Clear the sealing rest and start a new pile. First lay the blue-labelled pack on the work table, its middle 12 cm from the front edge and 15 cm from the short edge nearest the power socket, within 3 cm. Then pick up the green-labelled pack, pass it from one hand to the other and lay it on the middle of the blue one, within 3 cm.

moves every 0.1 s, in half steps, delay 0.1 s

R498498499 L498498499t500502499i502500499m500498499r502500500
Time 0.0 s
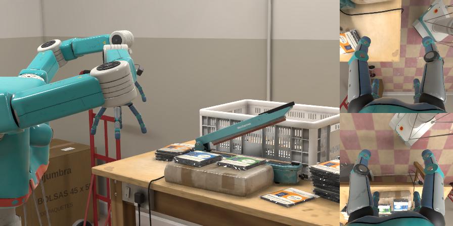C510 R461580651499600500495500600126t500427623i572500623m500572623r428500623e466538579 L457573757500600500505500400126t500573623i573500623m500427623r427500623e390533781

Lt500507496i510500495m500490495r506500501
Lr522500506
Lr522500505
Lt500502499r522500503
Lr522500501
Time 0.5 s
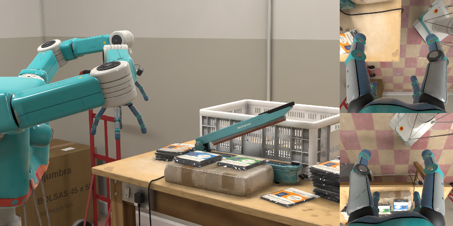C510 R461580651499600500495500600126t500427623i572500623m500572623r428500623e466538579 L457573757500600500505500400126t500579619i581500619m500419619r442500627e390533781

Lr522500499
Lr522500497
Lr521500496
Lr520500494
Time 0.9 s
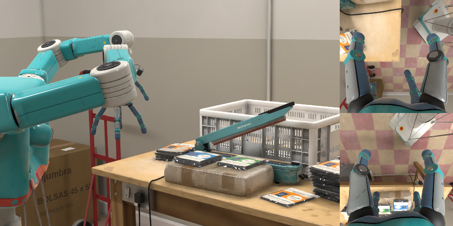C510 R461580651499600500495500600126t500427623i572500623m500572623r428500623e466538579 L457573757500600500505500400126t500580619i582500618m500418618r464500628e390533781

Lr520500492
Lr519500491
Lr518500490
Lr517500488
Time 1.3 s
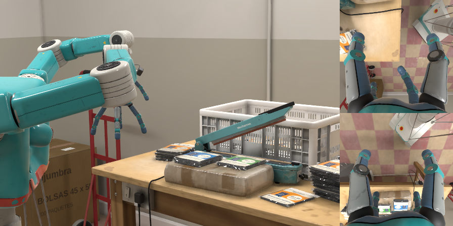C510 R461580651499600500495500600126t500427623i572500623m500572623r428500623e466538579 L457573757500600500505500400126t500580619i582500618m500418618r490500620e390533781

Lr516500487
L497496501r514500486
L497494501r513500485
Lr509500487
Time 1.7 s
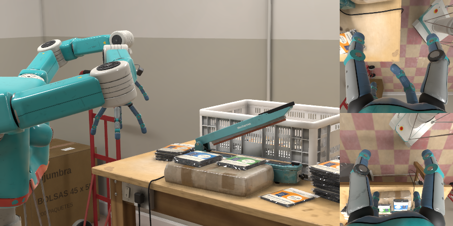C510 R461580651499600500495500600126t500427623i572500623m500572623r428500623e466538579 L457573757500600500505500400126t500580619i582500618m500418618r507500608e390533781

Lr506500489
Lr503500491
Lr501500492
L498500499r500500493
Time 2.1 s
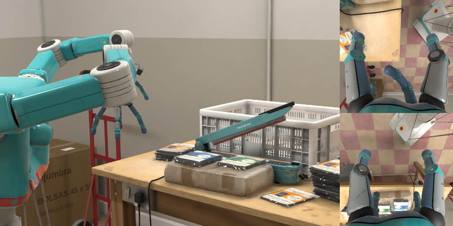C510 R461580651499600500495500600126t500427623i572500623m500572623r428500623e466538579 L457573757500600500505500400126t500580619i582500618m500418618r518500592e390533781

R499510502e504530505 L498510499r500500493e502516501
R500528500e510564507 L500528500r499500493e504536502
R500544500e511582508 L500544500r499500494e504552502
R500546500e511578508 L500548500e501552503
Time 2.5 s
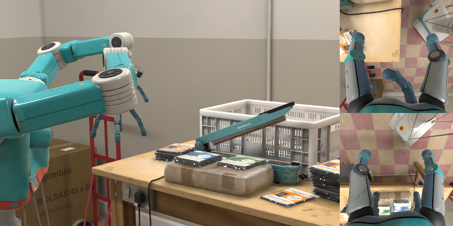C510 R461584651499600500495500600126t500427623i572500623m500572623r428500623e468545580 L457576757500600500505500400126t500580619i582500618m500418618r518500583e391536781

R498546499e510574507 L497546501e499548502
R496538500e509566509 L497538501e499544502
R497526501e507552508 L497524501e500536500
Re503528506 Le497518501
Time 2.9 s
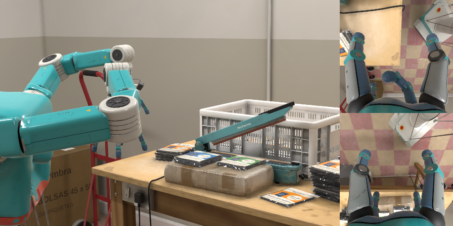C510 R461594651499600500495500600126t500427623i572500623m500572623r428500623e470561582 L457587757500600500505500400126t500580619i582500618m500418618r517500579e391547781

L496496498498500499500
R496496498
hold
hold
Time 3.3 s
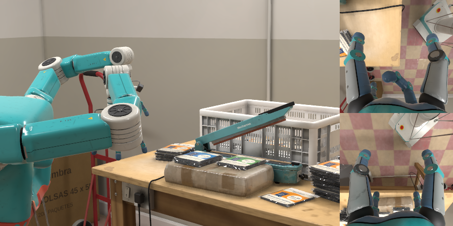C510 R461595651499600500495500600126t500427623i572500623m500572623r428500623e470564583 L457588757501600500505500400126t500580619i582500618m500418618r517500579e390549781

L520506492501492498500
L543512482502484496500
L567520472503476495500e587560503
L581526466504470493500e601562493
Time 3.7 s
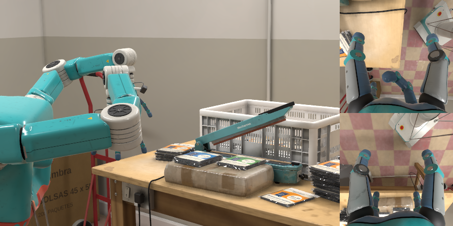C510 R461595651499600500495500600126t500427623i572500623m500572623r428500623e470564582 L462589755502600500511500401126t500580619i582500618m500418618r517500579e396553782

L587530465504468493500e600556483
L590528464504468493500e588532475
L588528463504468493500e583522467
L588526463504470493500e582522462
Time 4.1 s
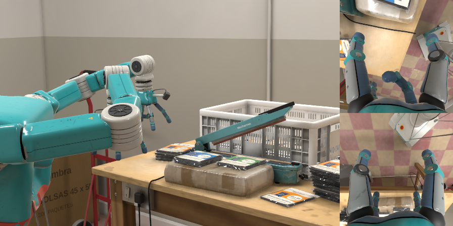C510 R461595651499600500495500600126t500427623i572500623m500572623r428500623e470564582 L478595749505600503530501405126t500580619i583500618m500418618r517500579e417564779

L588528463504470493500e574516458
L588528463504468493500e574506451
L586526462504468493500
L585526464504470493500
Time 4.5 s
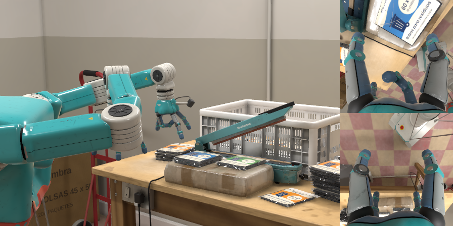C510 R461595651499600500495500600126t500427623i572500623m500572623r428500623e470564583 L500603741508599508555502416126t500580619i583500618m500418618r517500579e434567769

L572522471504474493500
L558518476504478493500
L541512483501486494500
L529508488500490496500
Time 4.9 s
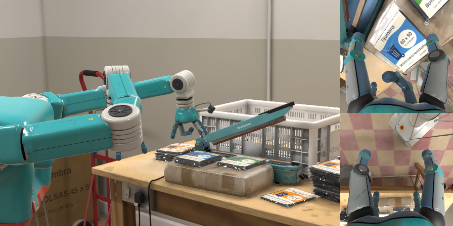C510 R461595651499600500495500600126t500427623i572500623m500572623r428500623e470564583 L517608734510599512571501429126t500580619i583500618m500418618r517500579e447570757

L514502494501494498500
hold
hold
hold
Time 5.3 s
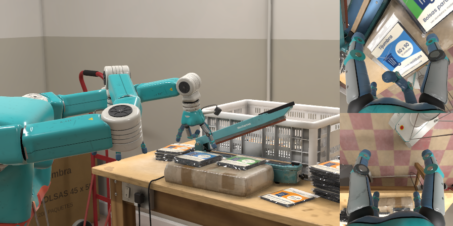C510 R461595651499600500495500600126t500427623i572500623m500572623r428500623e470564583 L521610732511598513574501433126t500580619i583500618m500418618r517500579e450570753

L500512500
L504528500
L506542501498500499500
L504546500
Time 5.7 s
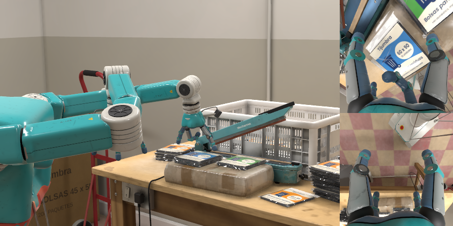C510 R461595651499600500495500600126t500427623i572500623m500572623r428500623e470564583 L521613733511598513574501433126t500580619i583500618m500418618r517500579e450572753

L502538501
L500526500
L498516499
L498510499
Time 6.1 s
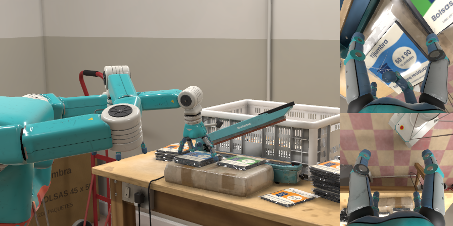C510 R461595651499600500495500600126t500427623i572500623m500572623r428500623e470564583 L522621733512598513574500433126t500580619i583500618m500418618r517500579e450576753

L497504501
hold
hold
hold
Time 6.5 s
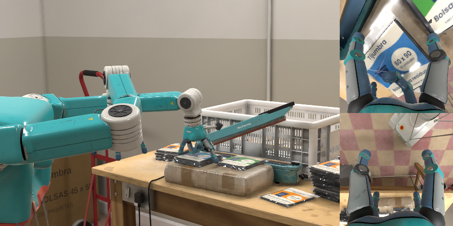C510 R461595651499600500495500600126t500427623i572500623m500572623r428500623e470564583 L522623733512598512574499433126t500581619i583500618m500418618r517500579e450577754

Lt500484505m500511505
Lt500470509m500514506
Lt500470508m500521508
Lt500474503m500522506
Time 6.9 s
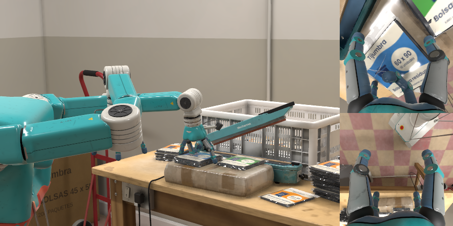C510 R461595651499600500495500600126t500427623i572500623m500572623r428500623e470564583 L522623733512598512574499433126t500571623i583500618m500424622r517500579e450577754

Lt500475500m500522505
Lt500471499m500522505
Lt500466496m500522504
Lt500464493
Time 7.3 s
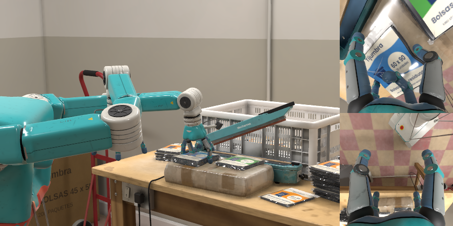C510 R461595651499600500495500600126t500427623i572500623m500572623r428500623e470564583 L522622733512598512574499433105t500551626i583500618m500433625r517500579e450577754

Lt500465491m500521503
Lt500470490
Lt500477490m500522504
hold
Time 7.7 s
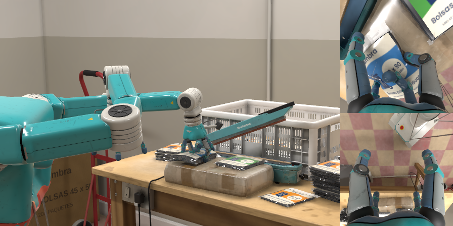C510 R461595651499600500495500600126t500427623i572500623m500572623r428500623e470564583 L522622733512598513574499433082t500529624i583500618m500433625r517500579e450577754

Lt500511500
Lt500511501
hold
L500496500t500500501
